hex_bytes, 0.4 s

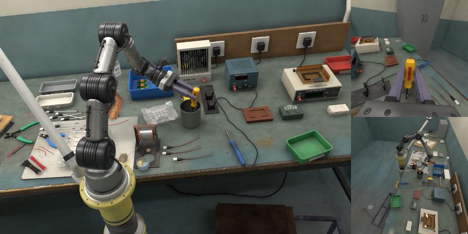R 17 784 957, 86 34 -37, -39 0 -92, 24. Camera 942, -5 68 73, 100 7 0

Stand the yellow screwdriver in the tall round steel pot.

6BF803892800800800FFF
